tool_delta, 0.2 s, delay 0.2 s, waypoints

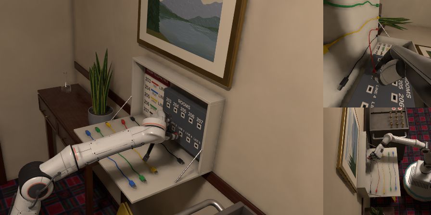R 101 718 1196, 69 52 51, -59 -2 81, 0, tips 22 51 176, 23 80 178, 9 64 89, -15 61 79, -31 59 72. Base. Camera 821, 3 44 90, 100 -7 0

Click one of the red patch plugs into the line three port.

R495500507501500501499t504530488i507469486m500499500r500501500l501499501 B500500500
